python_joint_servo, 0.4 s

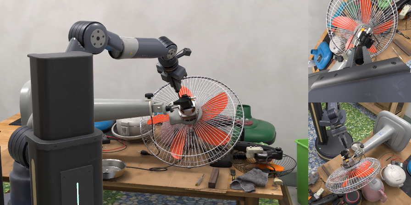R joints 81 38 56 25 48 167, 231 -654 364, 41 -56 -72, -91 -28 -29, 21. Torso joints 321. Camera -1120 416 683, 79 -57 -22, -58 -82 1
arm.servo_j([1.419, 0.668, 0.976, 0.438, 0.844, 2.921])
arm.gripper.move(0.021)
torso.move(0.321)

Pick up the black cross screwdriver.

arm.servo_j([1.414, 0.685, 0.971, 0.439, 0.831, 2.920])
arm.gripper.move(0.000)
